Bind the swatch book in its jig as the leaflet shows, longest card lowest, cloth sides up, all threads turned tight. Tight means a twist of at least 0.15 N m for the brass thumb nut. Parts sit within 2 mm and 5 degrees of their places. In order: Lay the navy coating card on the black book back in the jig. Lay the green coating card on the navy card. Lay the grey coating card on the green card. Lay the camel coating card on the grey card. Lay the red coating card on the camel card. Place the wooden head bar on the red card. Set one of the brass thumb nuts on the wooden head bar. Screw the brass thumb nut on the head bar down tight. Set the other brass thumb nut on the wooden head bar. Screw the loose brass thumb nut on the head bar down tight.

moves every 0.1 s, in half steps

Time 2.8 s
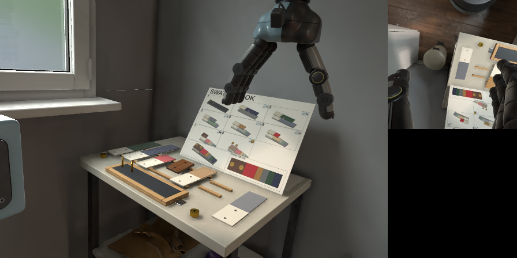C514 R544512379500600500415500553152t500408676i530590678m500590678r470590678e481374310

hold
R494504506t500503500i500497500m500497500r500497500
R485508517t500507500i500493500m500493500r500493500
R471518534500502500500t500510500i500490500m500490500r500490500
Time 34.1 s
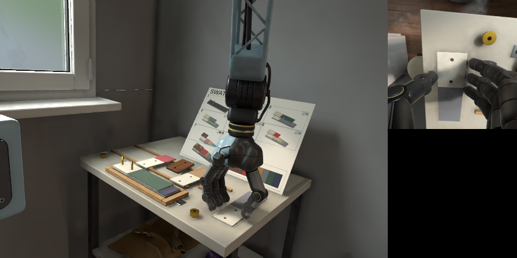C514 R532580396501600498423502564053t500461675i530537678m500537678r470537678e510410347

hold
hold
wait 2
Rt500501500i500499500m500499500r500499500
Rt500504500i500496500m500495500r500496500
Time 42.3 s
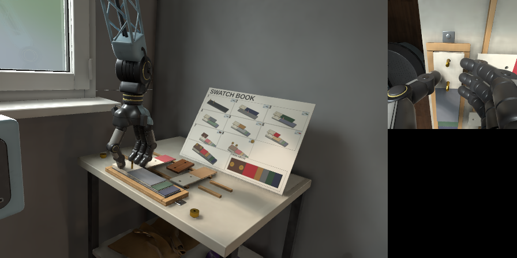C514 R458575446500600499568501573033t500467676i530522678m500523678r470523678e443409387

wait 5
Rt500518494i500492497m500491497r500492497
Rt500510497i500500499m500500499r500500499
Rt500499500i500510500m500510500r500509500
Rt500494500i500514500m500514500r500513500
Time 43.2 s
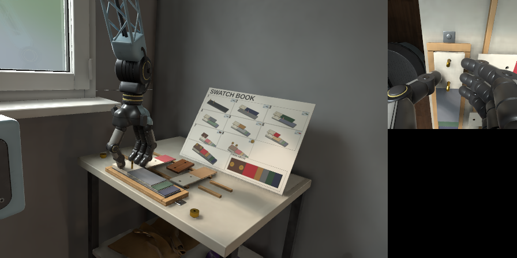C514 R458575446500600498568501573036t500467676i530526678m500527678r470527678e443409387

Rt500493500i500514500m500514500r500513500
Rt500493500i500508500m500508500r500507500
Rt500497500i500503500m500503500
hold
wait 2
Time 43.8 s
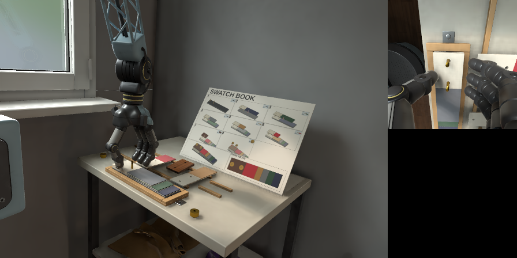C514 R458575446500600499568501573053t500461676i530537678m500537678r470536678e443409387

R501484498m500499500
R503466499500498500500
R513450498500492500500
R525450496500482500500
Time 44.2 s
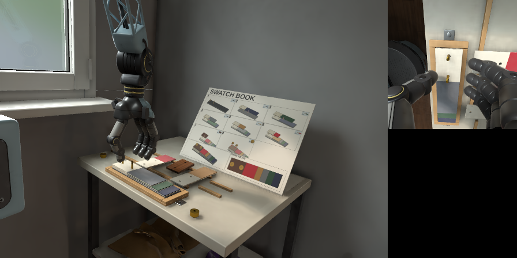C514 R460569446500600499566501576052t500461676i530537678m500536678r470536678e443405384

R538462494500466500500
R546476492499452502500
R552488491499444502500
R555494493500444500500
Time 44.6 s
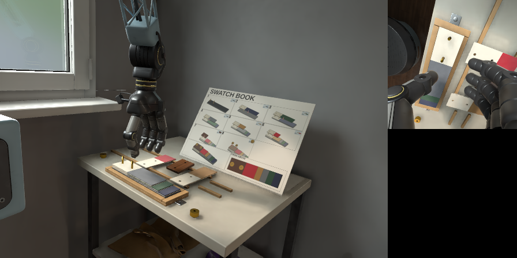C514 R469564444500600499537501593052t500461676i530537678m500536678r470536678e452402379

R553498492500444500500
R553502492500444500500
R553506492502444501500
R553506492502444501500
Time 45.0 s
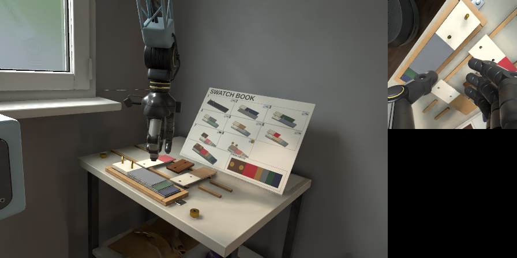C514 R480565443500600499499501600052t500461676i530537678m500536678r470536678e463402377

R553508492502444501500
R553510492500444500500
R552514491499444502500
R552514491499444502500
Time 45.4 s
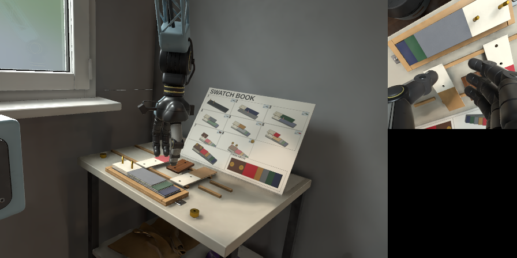C514 R490567441500600499460501592052t500461676i530537678m500536678r470536678e475405374

R552518491502444501500
R551520492502444501500
R543518493502450501500
R535518495500460500500
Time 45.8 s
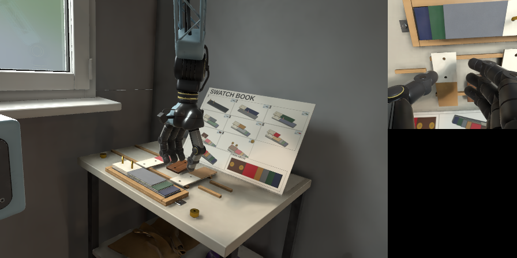C514 R500570440500600499430500571052t500461676i530537678m500536678r470536678e487410370

R525522496500474500500
R518524497
R510516499
hold
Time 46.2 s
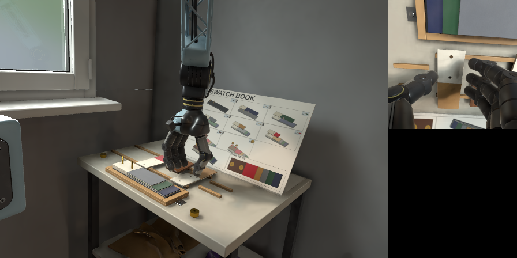C514 R503574439500600499424500565052t500461676i530537678m500536678r470536678e491414370

hold
hold
hold
R499502497
R499506497
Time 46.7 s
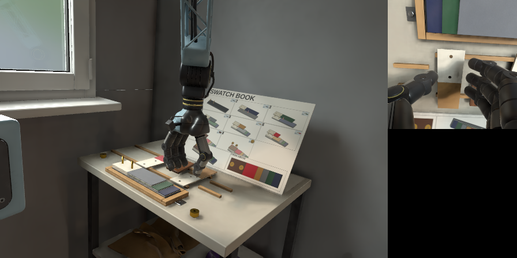C514 R503574439500600499424500565052t500461676i530537678m500536678r470536678e491413370

R500510496
R500510496500502500500
R500510496
R499510497
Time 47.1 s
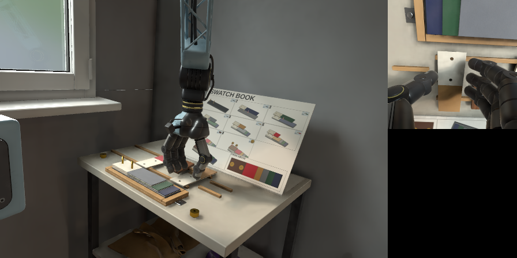C514 R503576438500600499425500566052t500461676i530537678m500536678r470536678e491414371

R500510500
R500508500
R500508500
R500510500
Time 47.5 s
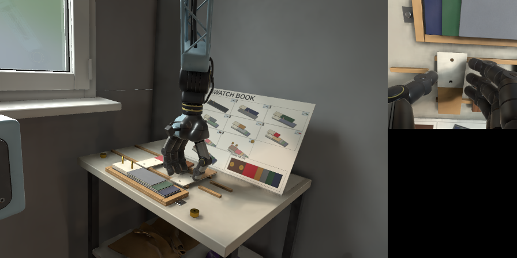C514 R503578438500600499425500566052t500461676i530537678m500536678r470536678e492416372

R500508500
hold
hold
R500500500t500501500i500499500m500498500r500498500
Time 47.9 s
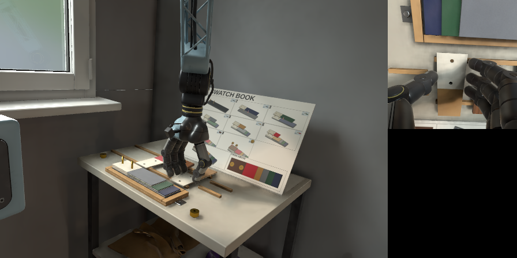C514 R503579438500600499425500566052t500461676i530537678m500536678r470536678e492416372

R500502500t500505500i500496500m500495500r500495500
Rm500495500
Ri500496500m500495500r500495500
Rt500505500i500496500m500495500r500495500
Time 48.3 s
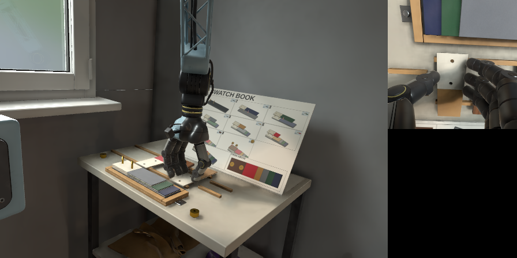C514 R503579438500600499425500566044t500465676i530533678m500532678r470532678e492416372

Rt500505500i500496500m500495500r500495500
Ri500496500m500500499r500495500
Rt500505500i500496500m500501500r500495500
Rt500505500i500496500r500495500
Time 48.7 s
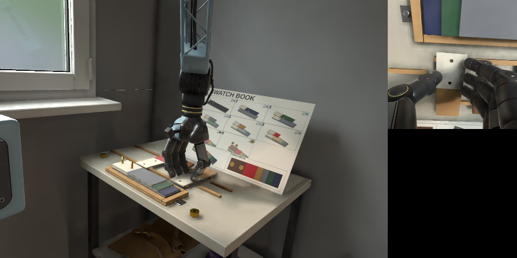C514 R503579438500600499425500566037t500470676i530528678m500530678r470527678e492416372

Ri500496500r500495500
Rt500499500i500496500r500495500
Ri500501500r500499500
Rt500508498i500497499m500496499r500496499
Rt500516495i500494498m500492498r500493497
Rt500521493i500490497m500489497r500490497
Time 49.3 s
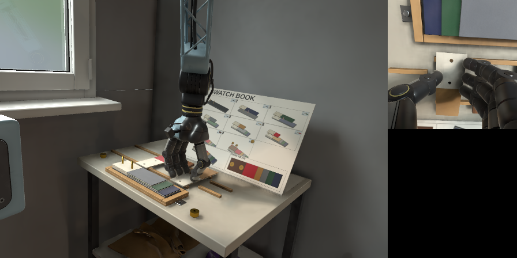C514 R503579438500600500425500566035t500470676i530527678m500528678r470526678e492416372

Ri500490497
hold
R498494499
R498478499
R492464502500510500500
R482458503500526500500
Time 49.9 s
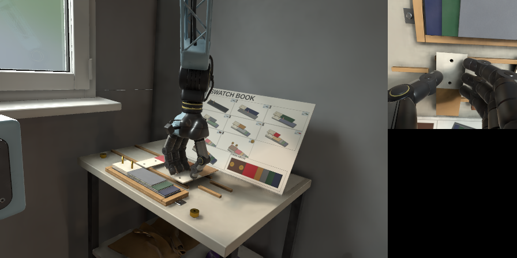C514 R503575438500600500426500568033t500470676i530527678m500527677r470526678e491414371

R467462504500542500500
R455468506498552499500
R445474507498556499500
R439480509500558500500
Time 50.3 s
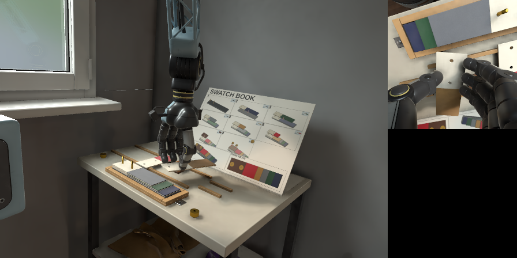C514 R494569439500600499452500588033t500470676i530527678m500527677r470526678e480407372

R439482509500558500500
R439484509500558500500
R438484510500556500500
R437486509500556500500
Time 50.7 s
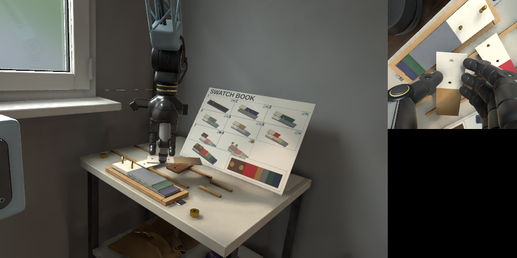C514 R482565441500600500491500600033t500470676i530527678m500527677r470526678e468403375

R438488508500558500500
R437490509500558500500
R437492509500558500500
R437494509500558500500
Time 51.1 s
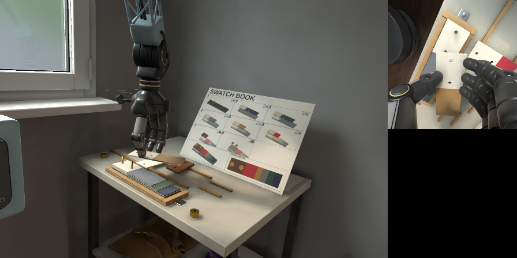C514 R469563443500600500531500595033t500470676i530527678m500527677r470526678e454400377

R442500508499554497500
R449506508499548497500
R463514504500534500500
R480522502500520500500
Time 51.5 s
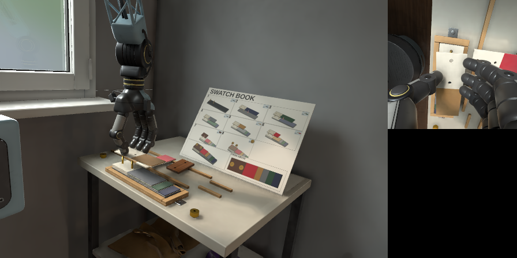C514 R459564445501600500561499579033t500470676i530527678m500527677r470526678e442400380

R491522499500508500500
hold
hold
hold
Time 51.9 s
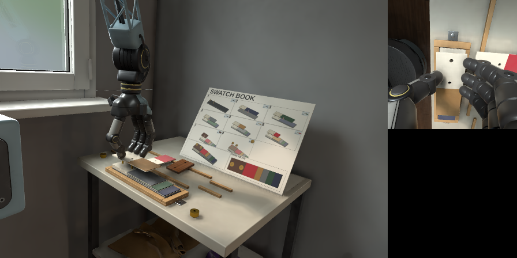C514 R458567445501600500564499577033t500470676i530527678m500527677r470526678e441402382

hold
hold
R500502500500502500500
R501506503
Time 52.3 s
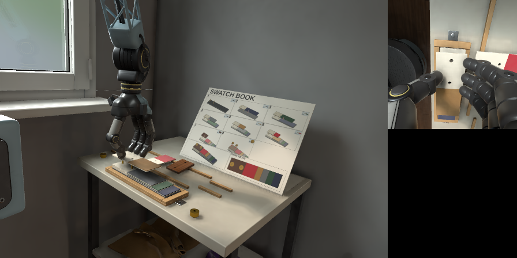C514 R458567445501600500564499577033t500470676i530527678m500527677r470526678e441402382

R499510502
R500510500
R500510500
R500510500
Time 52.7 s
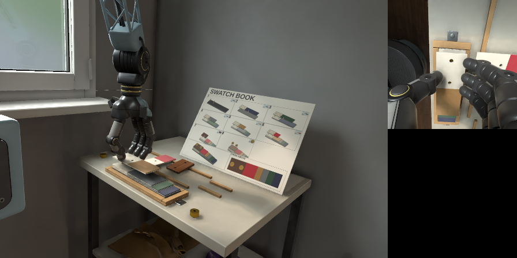C514 R458569445501600500564499577033t500470676i530527678m500527677r470526678e441404383

R500512500
R500510500
R500510500
R500510500
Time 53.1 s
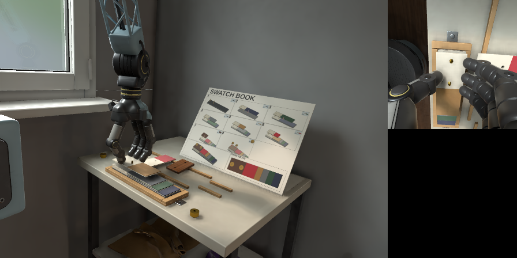C514 R458572445501600500564499577033t500470676i530527678m500527677r470526678e442405384

R501510498
R501510498
R500510500
R500512500
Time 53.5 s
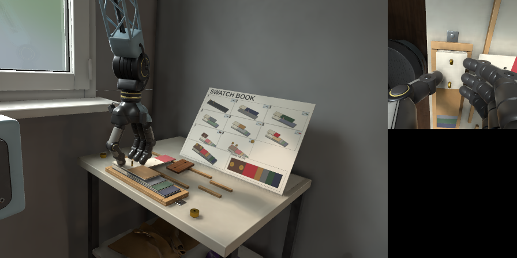C514 R458574445501600500564499577033t500470676i530527678m500527677r470526678e442406386

R500512500
R500510500
R500500500
hold
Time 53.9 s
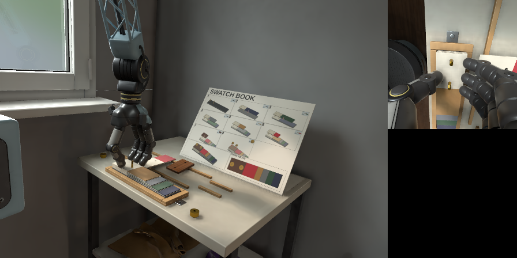C514 R458575445501600500564499577033t500470676i530527678m500527677r470526678e442407386

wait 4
Rm500493498
Rt500512496i500495498m500497499r500495498
Rt500499499i500504500m500505500r500504499
Rt500492500i500509500m500509501r500510500
Rt500490500i500509500m500510501r500511500
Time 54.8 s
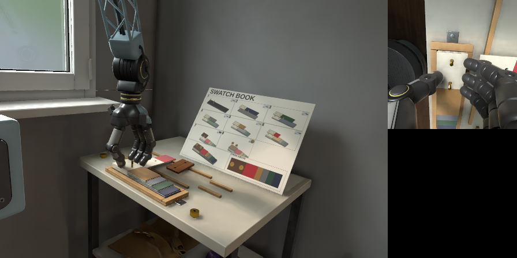C514 R458575445501600500564499577035t500471675i530529678m500528677r470527678e442407386

Rt500490500
Rt500493500m500503500r500504500
Rt500498500r500501500
hold
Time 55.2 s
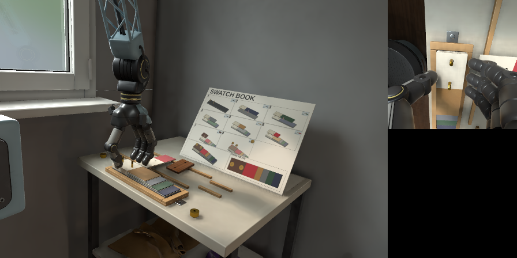C514 R458575445501600500564499577053t500461675i530537678m500537678r470537678e442407386

hold
R500484500
R502468501
R506454506500494500500
R511454513500484500500
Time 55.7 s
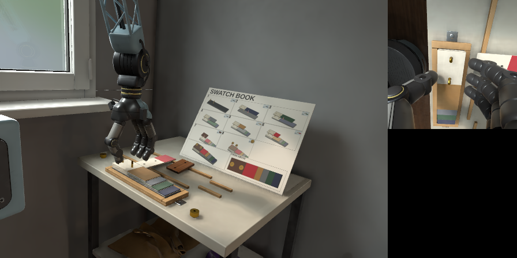C514 R458569445501600500563499577052t500461675i530537678m500537678r470537678e442404383

R513464521500468500500
R515478522499454502500
R516490523499446502500
R520496525500446500500
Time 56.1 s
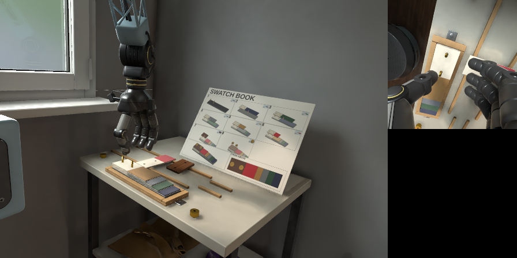C514 R460564449500600500544500590052t500461675i530537678m500537678r470537678e447403381

R517500526500446500500
R515504525500444500500
R517506526500444500500
R517508526500446500500
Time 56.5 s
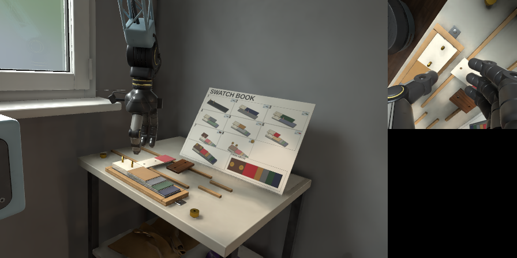C514 R464565455501600500501500600052t500461675i530537678m500537678r470537678e455406382

R515508525499446502500
R516512523501446503500
R516512523502446501500
R515516522500446500500
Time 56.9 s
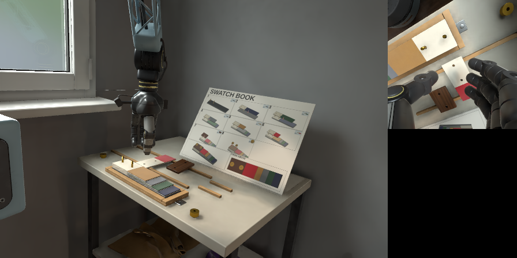C514 R468567460500600500464500593052t500461675i530537678m500537678r470537678e463411384

R514516524500446500500
R515518522500446500500
R513518517502452501500
R508518514502460501500
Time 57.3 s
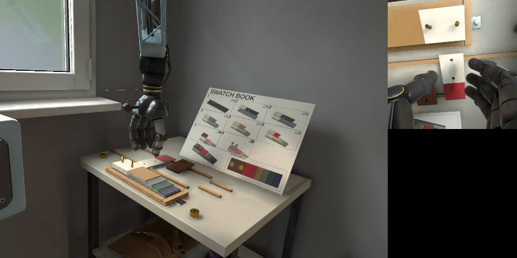C514 R470570464500600499433500574052t500461675i530537678m500537678r470537678e469417386

R507520511500476500500
R506522510500488500500
R502518504
hold
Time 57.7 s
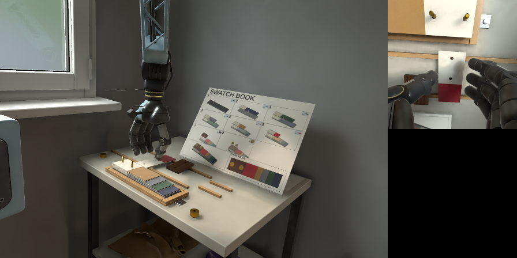C514 R471574466500600499424500565052t500461675i530537678m500537678r470537678e472421388

hold
hold
hold
R502502501
R502504501
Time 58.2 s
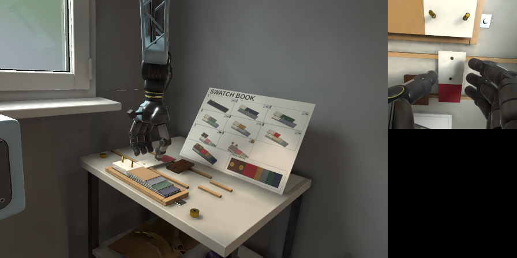C514 R471574466500600499424500565052t500461675i530537678m500537678r470537678e472421388

R502508501500502500500
R501508498
R501510498499502497500
R500510500
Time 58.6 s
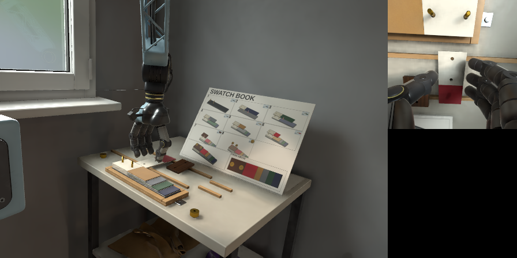C514 R472576466500600499425501566052t500461675i530537678m500537678r470537678e472422388

R499510502500502500500
R500508500
R501508498
R498508499
